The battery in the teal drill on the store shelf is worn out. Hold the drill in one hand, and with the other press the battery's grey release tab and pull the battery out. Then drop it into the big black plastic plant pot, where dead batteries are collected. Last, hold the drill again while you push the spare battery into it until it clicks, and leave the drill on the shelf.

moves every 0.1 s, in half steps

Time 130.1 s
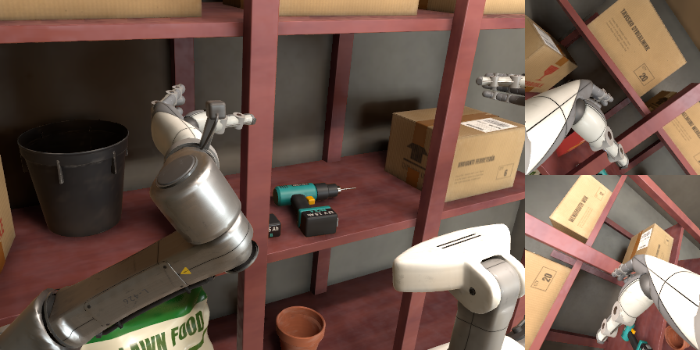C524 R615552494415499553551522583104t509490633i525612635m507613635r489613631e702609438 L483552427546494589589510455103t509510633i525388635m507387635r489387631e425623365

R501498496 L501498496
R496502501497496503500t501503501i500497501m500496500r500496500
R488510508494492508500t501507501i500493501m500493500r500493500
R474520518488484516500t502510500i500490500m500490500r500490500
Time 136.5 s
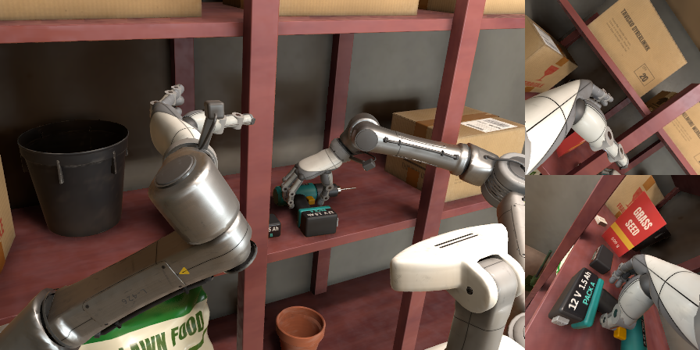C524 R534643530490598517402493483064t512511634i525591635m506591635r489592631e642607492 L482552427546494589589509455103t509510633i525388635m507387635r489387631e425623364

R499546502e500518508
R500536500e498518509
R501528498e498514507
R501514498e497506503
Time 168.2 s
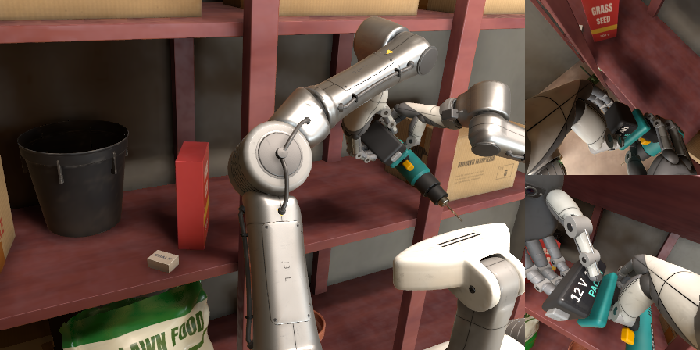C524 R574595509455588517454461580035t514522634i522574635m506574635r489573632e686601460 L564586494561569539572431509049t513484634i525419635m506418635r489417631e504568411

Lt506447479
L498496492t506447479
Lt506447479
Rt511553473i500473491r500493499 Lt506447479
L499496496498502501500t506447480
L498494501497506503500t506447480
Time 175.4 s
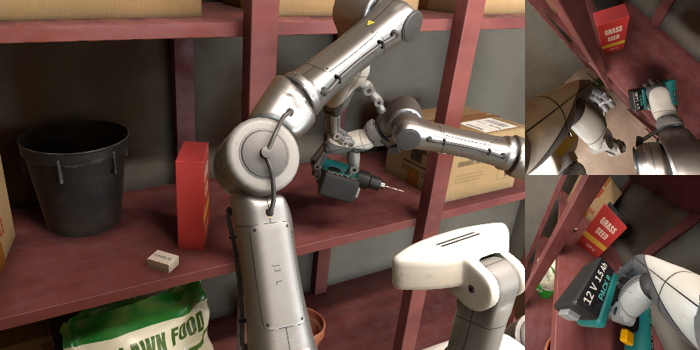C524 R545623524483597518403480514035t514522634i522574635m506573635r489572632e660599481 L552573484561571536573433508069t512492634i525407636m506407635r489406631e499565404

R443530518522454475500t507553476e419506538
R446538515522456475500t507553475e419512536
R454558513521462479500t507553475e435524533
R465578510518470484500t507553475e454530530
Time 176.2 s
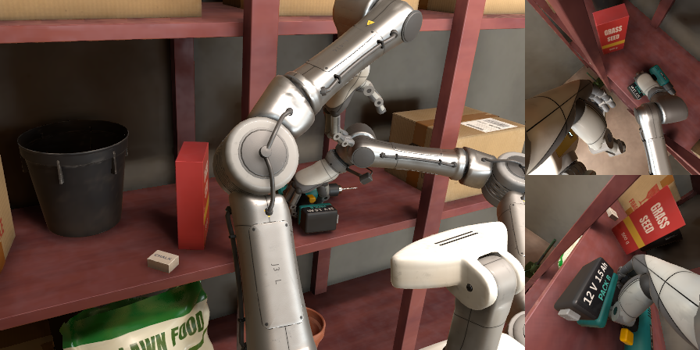C524 R533648530492596528403499477035t514522634i522574635m507573635r489572632e642607492 L552573485561571535573433508069t512492634i525407636m506407635r489406631e500565404

R498504492t507553475e495506504
Rt507553476e496500501
R498500494501500498500t507553476
R497502497t507553476
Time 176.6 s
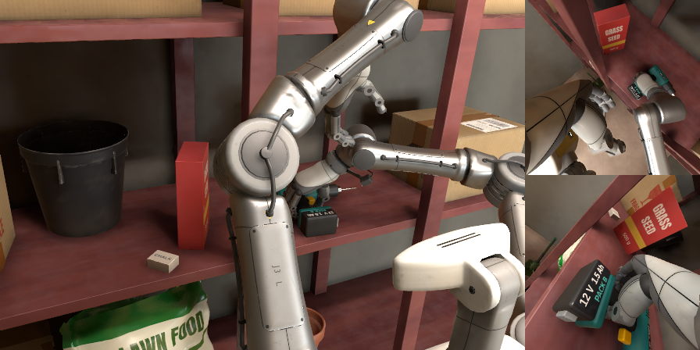C524 R533648530493595530403500476035t514522634i523574635m507573635r489572632e642607492 L552573484561571536573433508069t512492634i525407636m506407635r489406631e499565404

R498508499499500502500t506547481i500476491m500488495r500492498
Rt502521496i500490498m500495499r500497499
Rt500499500i499500500m499500500r500501500
Ri499500500m499500500
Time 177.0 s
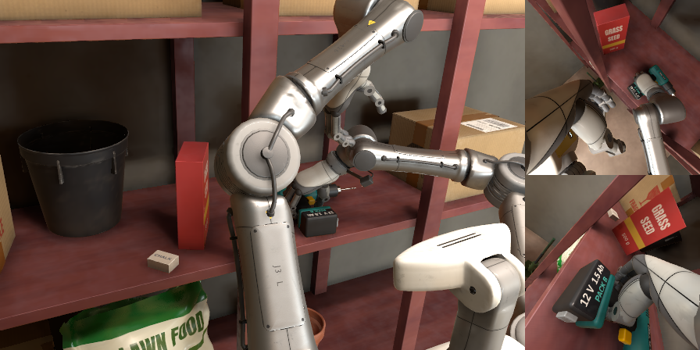C524 R533648530491595530403498477039t513519634i523575635m506574635r489573632e642607492 L552573484561571536573433508069t512492634i525407636m506407635r489406631e500565404

Ri500501500m500501500r500501500
Rt500501500i500501500r500501500
Rt500500499i500503500m500503500r500503500
Rt500497499i500506500m500506500r500507500
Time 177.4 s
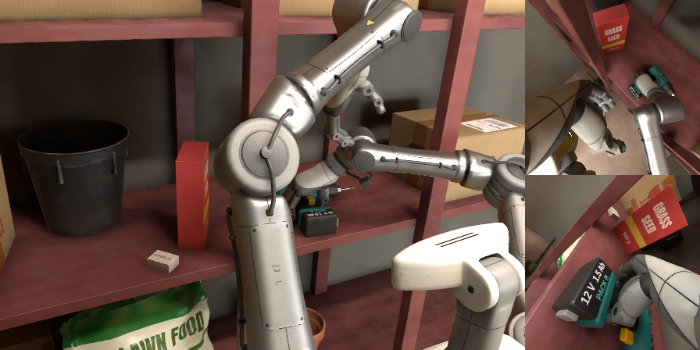C524 R533650530491595529403498476042t513518634i523577635m506576635r489575632e642608492 L552573484561571536573433508069t512492634i525407636m506407635r489406631e500565404

Rt499495499i501509500m500509500r500510499
Rt499493500i502511500m500511500r500511499
Rt499492500i502511500m500511500r500510499
Ri501507500m500506500
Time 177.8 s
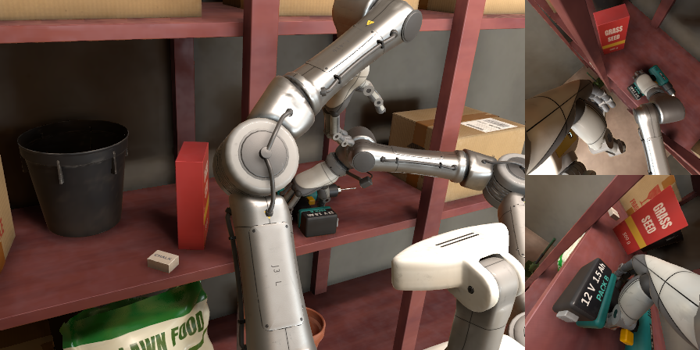C524 R533649530491595529403498476063t512510634i525590635m506589635r489588631e642608492 L551573484561571536573433508069t512492634i525407636m506407635r489406631e500565404

Ri500502500
Rt500500501i500499500
R499496496t500503500i500498500
R498484494
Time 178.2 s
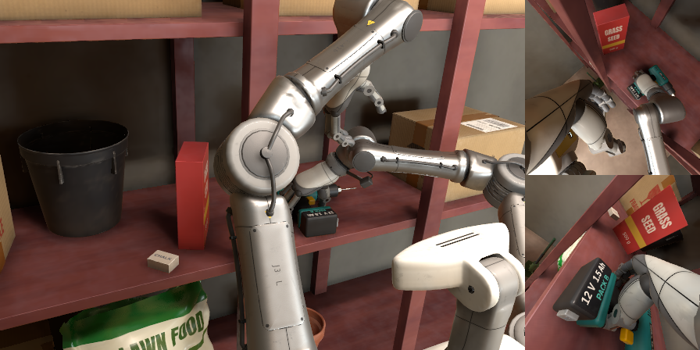C524 R533649530491595529403498476064t512510634i525590635m506590635r489590631e642608492 L552573484561571536573433508069t512492634i525407636m506407635r489406631e500565404

R498468492e491488496
R501442489t500501500e489476491
R502418485e488470487
R503404482e485468485
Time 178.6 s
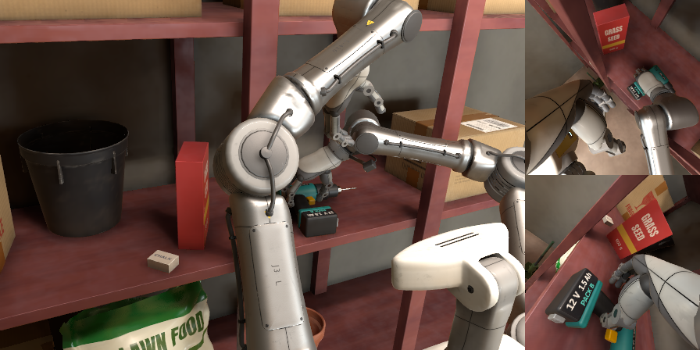C524 R533639529491595529403498476062t512512634i525590635m506590635r489590631e642603490 L551573484561571536573433508069t512492634i525407636m506407635r489406631e500565404

R503404480e484468486
R503422482
R502444485
R500472492
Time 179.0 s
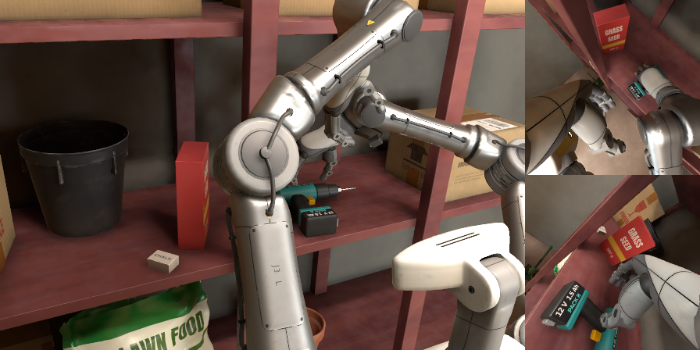C524 R534622525491595529403498476062t512512634i525590635m506590635r489590631e640597487 L552573484561571536573433508069t512492634i525407636m506407635r489406631e500565404

R499488496
hold
hold
hold
hold
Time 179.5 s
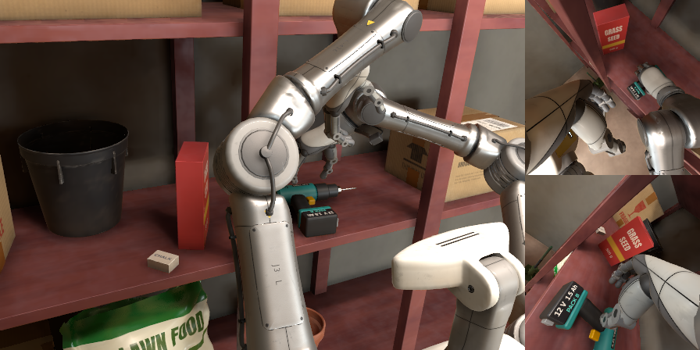C524 R534621526491595529403498476062t512512634i525590635m506590635r489590631e639597487 L552573484561571536573433508069t512492634i525407636m506407635r489406631e500565404

R498498494
R496498493
hold
R496498495
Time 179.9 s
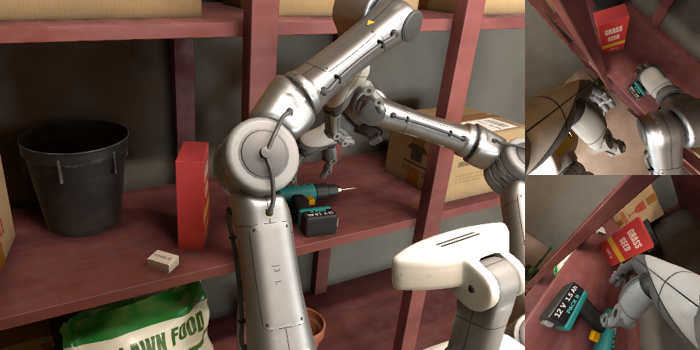C524 R534621525491595529403498476062t512512634i525590635m506590635r489590631e639597487 L552573484561571536573433508069t512492634i525407636m506407635r489406631e500565404

hold
hold
hold
hold
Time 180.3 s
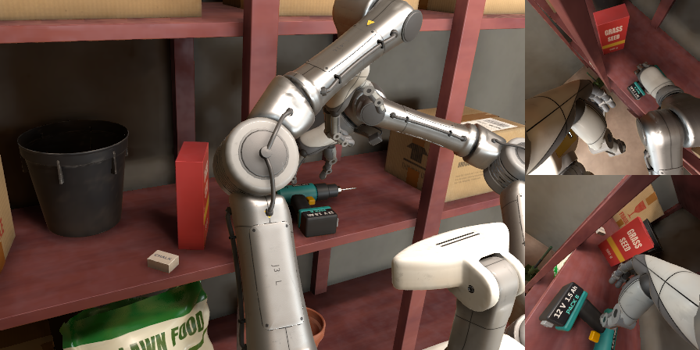C524 R533621525491595529403498476062t512512634i525590635m506590635r489590631e639597487 L552573484561571536573433508069t512492634i525407636m506407635r489406631e500565404

hold
hold
hold
hold
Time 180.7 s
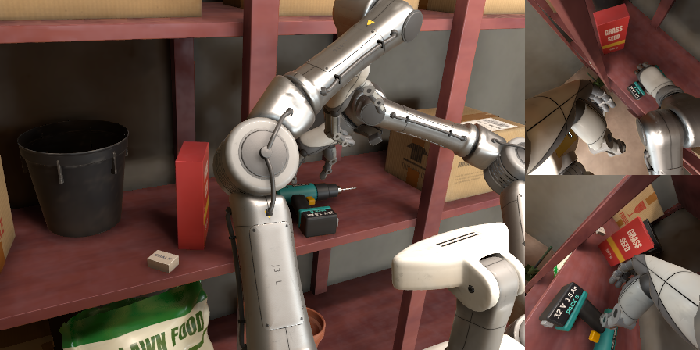C524 R533621525491595529403498476062t512512634i525590635m506590635r489590631e639597487 L552573484561571536573433508069t512492634i525407636m506407635r489406631e500565404

done
